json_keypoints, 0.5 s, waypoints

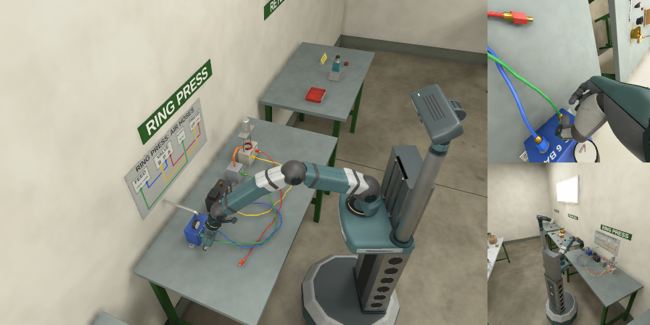R 754 63 71, 29 -55 -78, 33 83 -46, 15, tips 17 25 106, 18 68 107, 6 43 73. Base. Camera 454 1008 1473, 7 -71 -70, -100 -4 -7
{"arm": {"points": [718.9, 129.2, 164.6, 748.3, 48.5, 78.9, 759.8, 77.7, 62.7], "thumb": [17.3, 25.2, 106.2], "index": [17.5, 68.2, 107.4], "middle": [6.2, 43.0, 72.6]}, "base": [0.0, 0.0, 0.000]}

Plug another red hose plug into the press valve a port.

{"arm": {"points": [661.2, 143.0, 178.6, 660.6, 85.0, 72.1, 685.3, 107.7, 65.1], "thumb": [17.4, 25.2, 106.3], "index": [17.4, 67.3, 107.4], "middle": [6.2, 43.3, 73.9]}, "base": [-0.1, 0.0, 0.000]}
